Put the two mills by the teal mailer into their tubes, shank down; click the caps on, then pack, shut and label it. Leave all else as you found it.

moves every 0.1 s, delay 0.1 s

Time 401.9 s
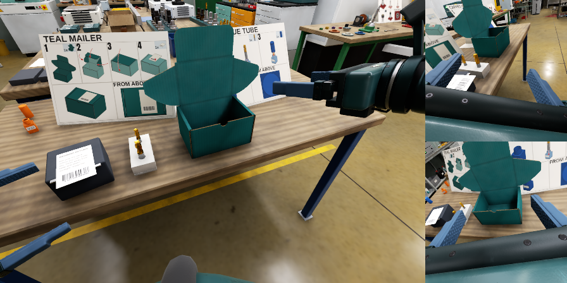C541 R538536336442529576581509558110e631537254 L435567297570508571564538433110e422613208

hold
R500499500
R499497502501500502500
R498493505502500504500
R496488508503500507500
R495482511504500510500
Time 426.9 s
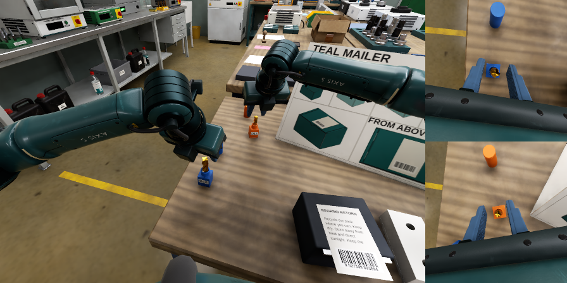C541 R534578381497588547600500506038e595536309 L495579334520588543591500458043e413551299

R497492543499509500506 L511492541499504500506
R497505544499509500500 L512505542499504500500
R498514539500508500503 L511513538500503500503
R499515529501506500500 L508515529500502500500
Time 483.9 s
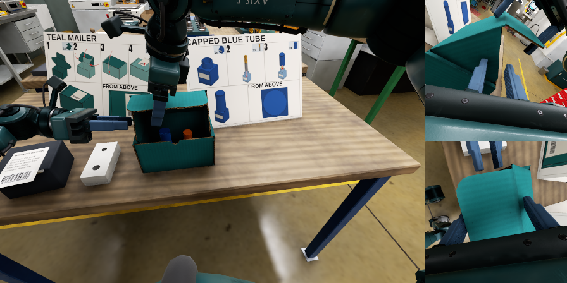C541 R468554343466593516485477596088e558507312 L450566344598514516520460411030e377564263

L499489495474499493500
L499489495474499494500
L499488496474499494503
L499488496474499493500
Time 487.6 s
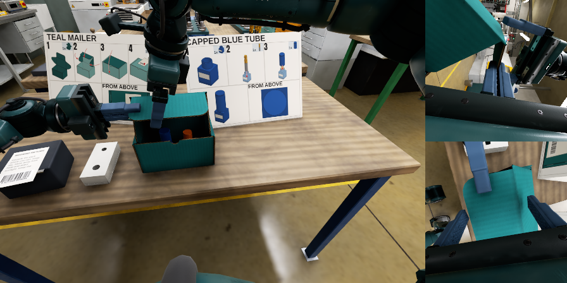C541 R468552342466593516485477596100e559507312 L461555339599501515504402482002e375559264

R499501501500500500485 L500511500522499502500e502509498
R498502505499500500500 L500511501522500502500e502508499
R497505509497500501473 L500510501522500502500
R496506511496500502500 L500509501520500501500
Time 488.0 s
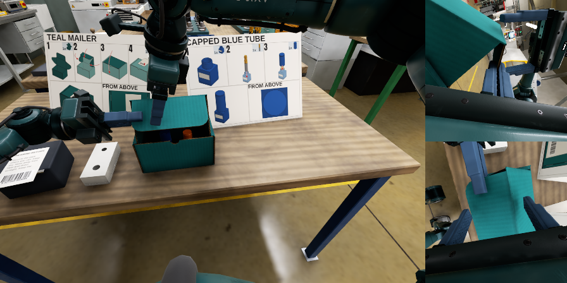C541 R468553343466593515485478596083e558507312 L461560339599501515509413452002e376562263

R496506511497499502500 L500507502517500501500
R498503507 L500505502513500500500
L500503501508500499500
R500500500 L500502500504500499500
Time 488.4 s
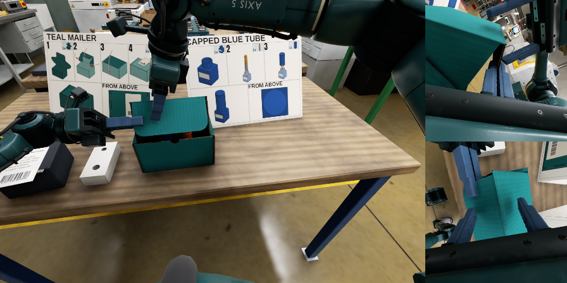C541 R467555347464592512485482597070e556511314 L461563340599501515511426434002e377565263

hold
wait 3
R500499499
hold
hold
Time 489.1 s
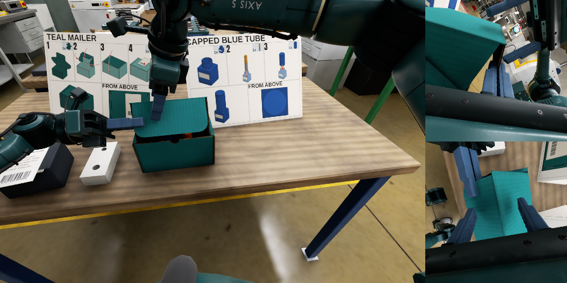C541 R467555347464592512485481597070e556511314 L461563340599502515511427433002e377566263

R500499500
hold
hold
R500506500
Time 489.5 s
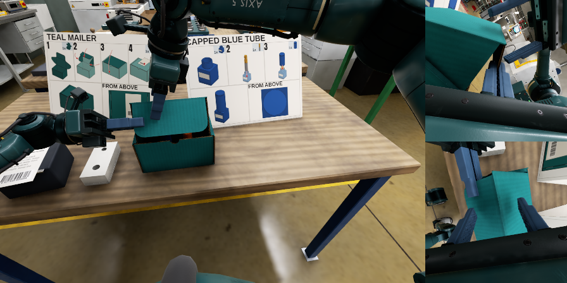C541 R467554347464592512485481597070e556510314 L461563340599502515511427433002e377566263

R500511499
R500514499
R500513499 L501499500500500498513
L501497498
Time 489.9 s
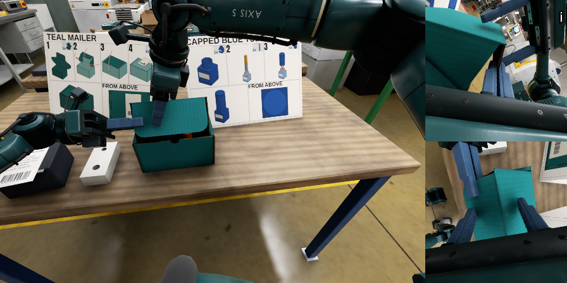C541 R467558346464592512485481597070e557512314 L461563340599502515511427433002e377566263

R500505500 L501495496500500498525
L501495495
L501495496500500500500
L500497498
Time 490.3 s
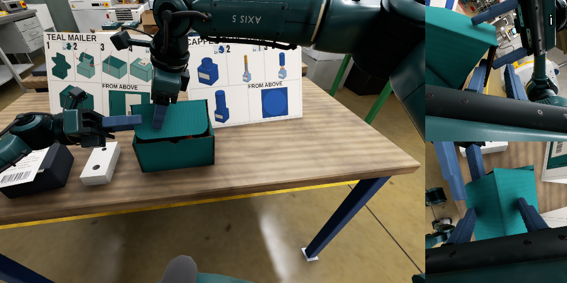C541 R467560346464592512485481597070e557513315 L462562338599500515510427433030e377566262

L498498499
L492499498
L484499497
R500501501 L476499496
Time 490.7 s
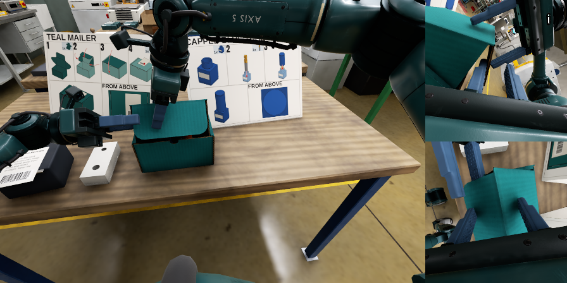C541 R466560346463592511485482597070e557513314 L460561338599501515511427433030e376565261

L471500495501500500500
L476502498505500502500
L484504502510500503500
R501501501500500500500 L494506506513501505500
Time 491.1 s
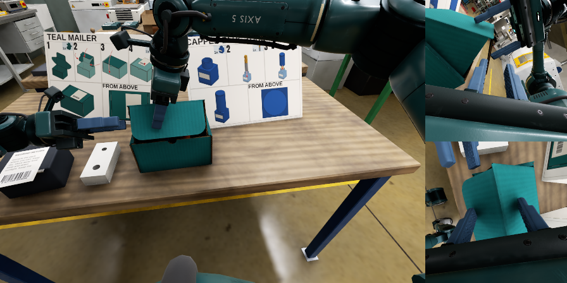C541 R467560346464592512485482597070e557513315 L450561337599501515512430429030e374564257

L499507507515501506497
L500507508517500506500
L500507507517500506500
L500507508516500506500
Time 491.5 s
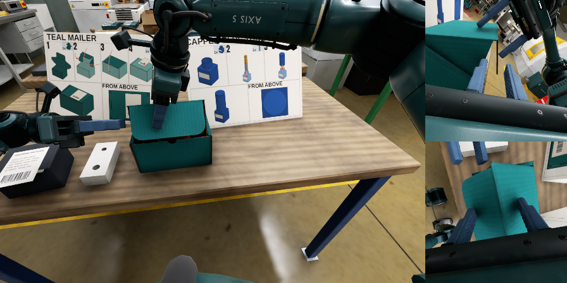C541 R467560346463592512485482597070e557513315 L449564339599506515516449415030e375565259

L500506508516500506500
L500506508516500506500
L500507508516500506496e502499504
L500507508516500507500
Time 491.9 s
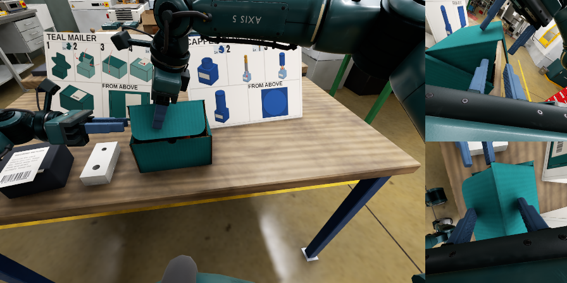C541 R467560346463592512485482597070e557513315 L449567342598511516519472406023e377566261

L500506508516500506500
L500506507515500506500
L500506506513500505500
hold
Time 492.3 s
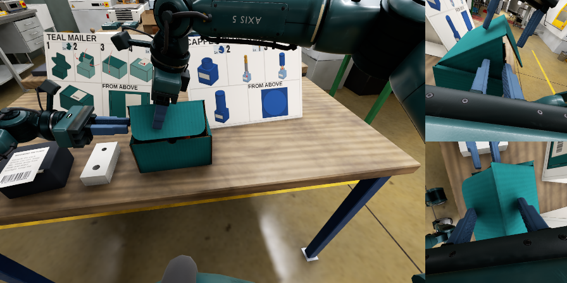C541 R467560346464592512485482597070e557513315 L449570345597516519519496402023e378567263

L500501501502500501500
hold
hold
L502507501500499500500
L503514502
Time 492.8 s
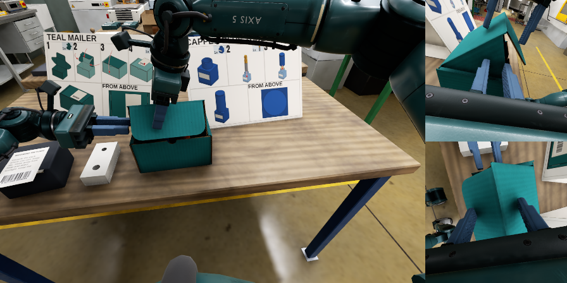C541 R467560346464592512485482597070e557513315 L449570346597517519519500402023e378567263

L503518501
L501515501
L501509500
R499501501 L500509500
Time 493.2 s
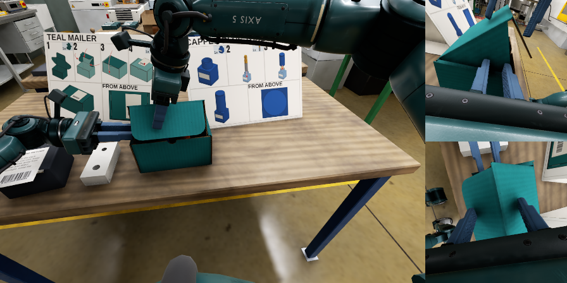C541 R467560346464592512485482597070e557513315 L450575347597516520520500402023e379570263

R499503505498500499500 L500509500499500501500
R498505509495500499500
R498507512494500499500
R498508512494499499500
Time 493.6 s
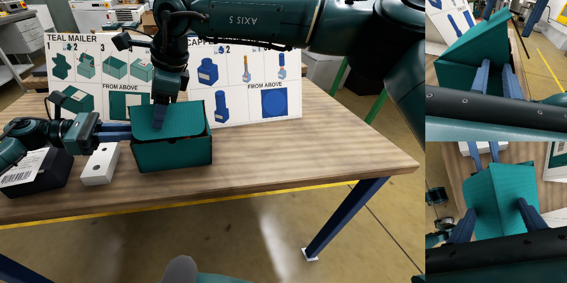C541 R466561348464593507485486598070e554515316 L450575347597514520520500402023e379570263

R498509511495499499500
R499509511496500500500
R499511508500501500500
R499511505503500501500
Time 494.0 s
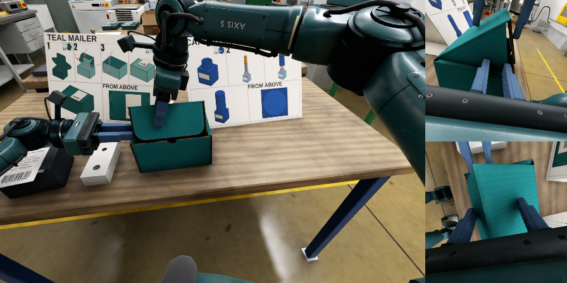C541 R466564352465594501484493598070e551518317 L450575347597514520520500402023e379570263

R500508503503500501500
hold
hold
R500503501500500499500
